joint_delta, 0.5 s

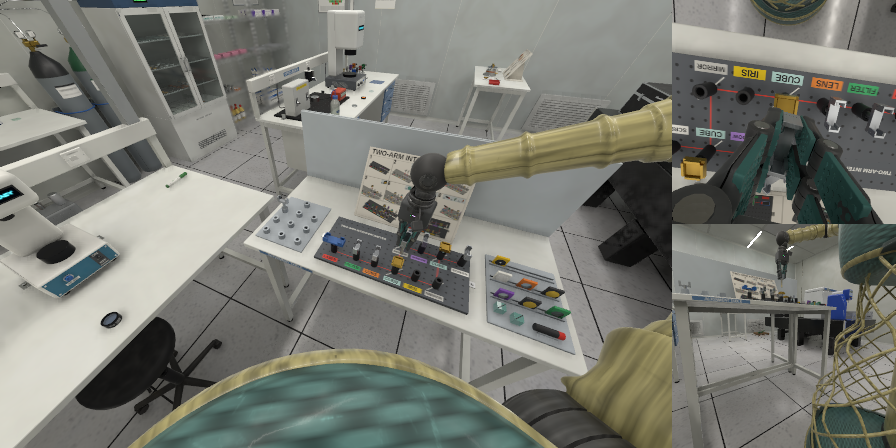R joints 141 54 33 131 -76 -63 -81, 548 -273 1047, 1 1 -100, 63 77 1, 15. Torso joints 707. Base. Camera 131 -10 1558, 70 -8 -71, -12 -99 0

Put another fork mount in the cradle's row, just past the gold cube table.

R531594434536430469390486 B500500500
